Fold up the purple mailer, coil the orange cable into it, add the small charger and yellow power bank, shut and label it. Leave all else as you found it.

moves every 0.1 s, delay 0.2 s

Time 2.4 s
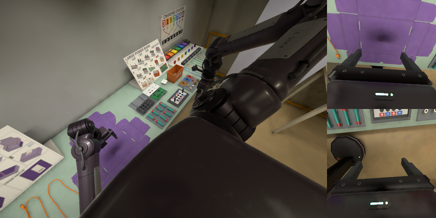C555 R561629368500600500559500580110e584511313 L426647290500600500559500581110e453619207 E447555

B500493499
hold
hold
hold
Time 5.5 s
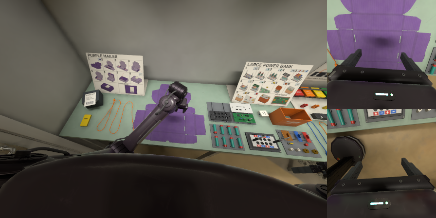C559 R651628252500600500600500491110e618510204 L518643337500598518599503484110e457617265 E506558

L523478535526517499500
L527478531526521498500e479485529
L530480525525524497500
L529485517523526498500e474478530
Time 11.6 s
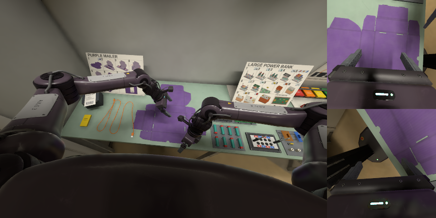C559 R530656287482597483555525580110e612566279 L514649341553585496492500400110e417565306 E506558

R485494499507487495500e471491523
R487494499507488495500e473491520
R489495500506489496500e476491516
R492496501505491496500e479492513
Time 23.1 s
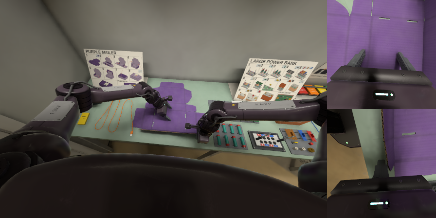C559 R554667299500600500509500600000e612554282 L515670342554584495491500400089e424575306 E506558

R496489526
R489489527
R481490525e480494518
R475492521
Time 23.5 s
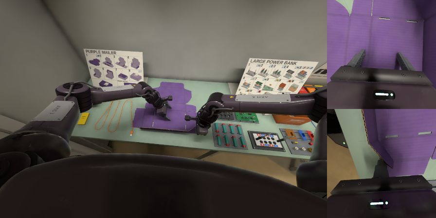C559 R554664310500600500509500600000e610553285 L515670342554584495491500400089e424575306 E506558

R471494516
R469497509
R470501501
R472503495
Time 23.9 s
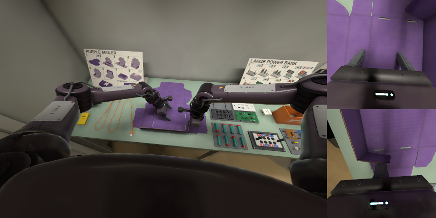C559 R544661319500600500509500600000e600552292 L515670342554584495491500400089e424575306 E506558

R475505489
R478507485
R483508483
R489507483e492505503
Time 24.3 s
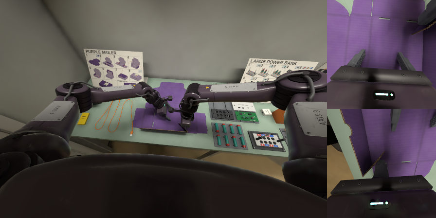C559 R532662318500600500509500600000e592555297 L515670342554584495491500400089e424575306 E506558

R495504489
R500501497
R514496517
R529492537500500500524
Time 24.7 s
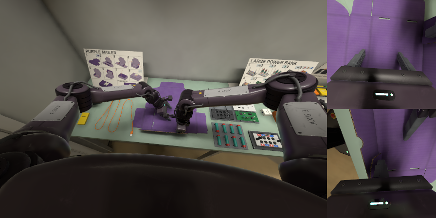C559 R527664312500600500509500600000e588557298 L515669342554584495491500400089e424575306 E506558

R538493544500499500500
R542497542500498500500e513490494
R544501540500497500500e507492497
R543503540500495500500
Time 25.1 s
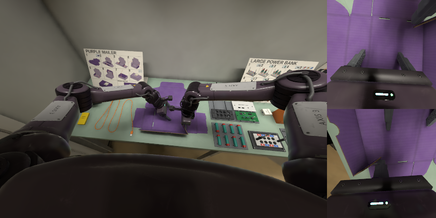C559 R536662324500600500508500600000e593554296 L515669342554584495491500400089e424575306 E506558

R542504541501494500500
R541506540501494500500
R537513535500494500500
R530518529500495500500
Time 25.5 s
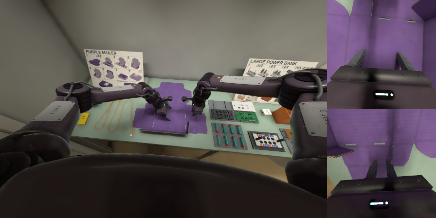C559 R555664342500600500502500600024e595553295 L515670342554584495491500400089e424575306 E506558

R517512517
hold
R500500500
hold
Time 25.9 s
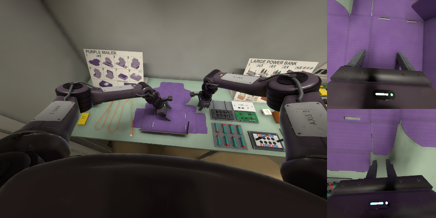C559 R568669355500600499495501600024e590557297 L515670342554584495491500400089e424575305 E506558

hold
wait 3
R499500499
hold
R500500499
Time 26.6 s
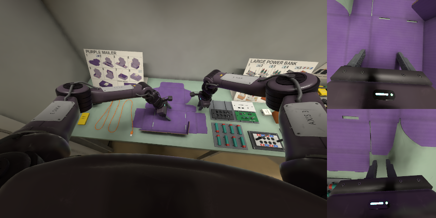C559 R568669355500600500495500600024e590557297 L515670342554584495491500400089e424575306 E506558

hold
hold
R500504499
R500508499
R500508499
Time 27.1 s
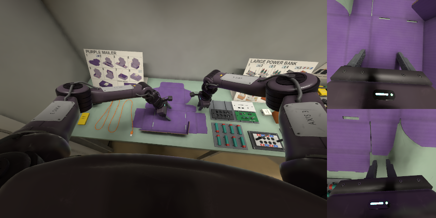C559 R568670355500600500495500600024e590557297 L515670342554584495491500400089e424575306 E506558

R499505499
R498502499
R496501500
R492501500
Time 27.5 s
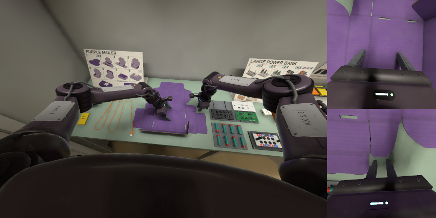C559 R568672355500600500495500600024e589559297 L515670342554584495491500400089e424575306 E506558

R489501500
R493501500
R494501500501499501500
R495500500506499501500
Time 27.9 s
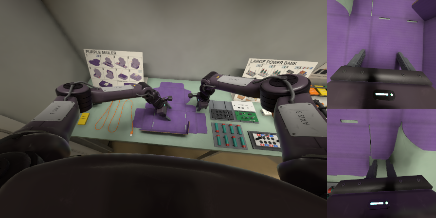C559 R566672355501600500495500600024e588559298 L515670342554584495491500400089e424575306 E506558

R495498500511499501500
R495496500515499502500e526491488
R494495500515500502500e524492487
R493495499510506502500
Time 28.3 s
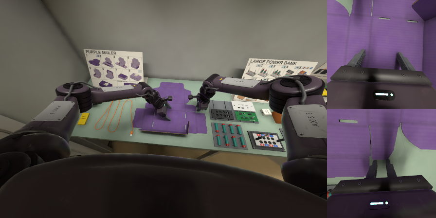C559 R566672355501599511495489599024e593558296 L515670342554584495491500400089e424575306 E506558

R493496498505512502500
R494495498502515501500
R496493498500514501500
R494488499497508502500
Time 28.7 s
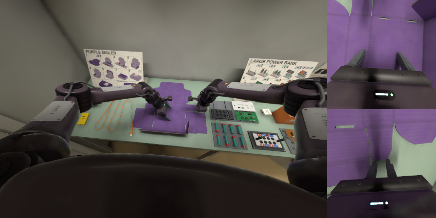C559 R565670355503597524508476597024e600556292 L514670342554584495491500400089e423575306 E506558

R492483500494501503500
R487480501491497503500
R482479501490496502500
R473480503490494502500
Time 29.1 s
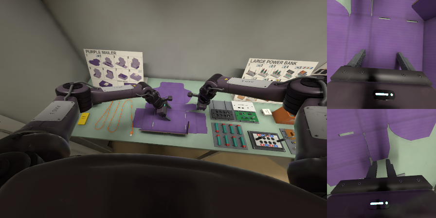C559 R563664354504598518517482597024e599555292 L515670342554584495491500400089e424575306 E506558

R464484504490494502500
R460491504492496501500e461499516
R460499503495499501500e462502514
R464507503
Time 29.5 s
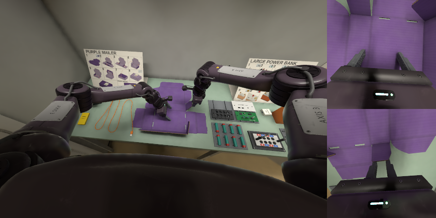C559 R552656356501600503509497600024e590552298 L515670342554584495491500400089e424575306 E506558

R468513502
R474519502
R480523501
R487523500
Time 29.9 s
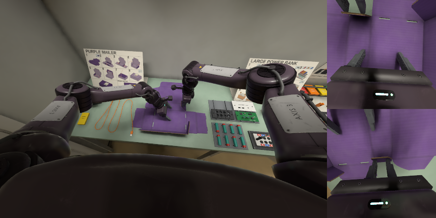C559 R536660357500600500509500600024e575554302 L515670342554584495491500400089e424575306 E506558

R492520500
R497514500
R499508500
hold
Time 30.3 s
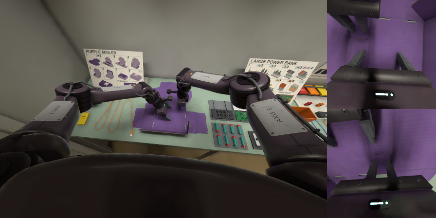C559 R531669357500600500509500600024e567562303 L515670342554584495491500400089e424575306 E506558

R501504499
R510487497
R522470494
R536468490
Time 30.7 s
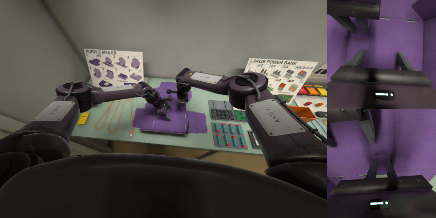C559 R531669357500600500509500600024e566562303 L515670342554584495491500400089e425575306 E506558

R546480483500500500510e545479490
R548493477e545487485
R547501473e544495481
R545506470e540497479
